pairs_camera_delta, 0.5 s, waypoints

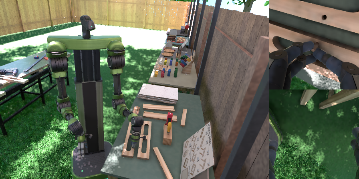R -383 468 1361, 13 97 18, 3 18 -98, 126, tips 0 -75 146, 12 74 147, -12 74 147. L -13 437 1423, -13 69 71, -3 72 -70, 0, tips 0 7 143, 12 -9 146, -12 -2 144. Base. Camera 1867, 6 -89 -46

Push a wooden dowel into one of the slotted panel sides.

R: position x=+0 y=+0 z=+0 | L: position x=-1 y=+4 z=+3 rotation rx=+0.0 ry=+0.0 rz=+0.1 thumb thumb_x=+0 thumb_y=-1 thumb_z=+0 index index_x=+0 index_y=+4 index_z=-1 middle middle_x=+0 middle_y=+1 middle_z=+0 | base forward=+0 left=+0 turn_left=+0.0
